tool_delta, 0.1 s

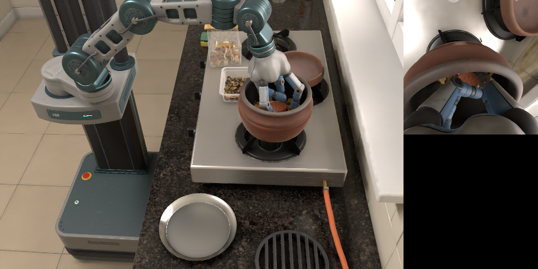R 153 745 857, 25 96 -11, 85 -28 -44, 8, tips 0 19 135, 27 0 168, 0 45 158, -42 0 158. Camera 973, -5 71 71, 100 7 0

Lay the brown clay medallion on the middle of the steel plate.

R500500500500500500501t500500500i498500499m500500500r508500499
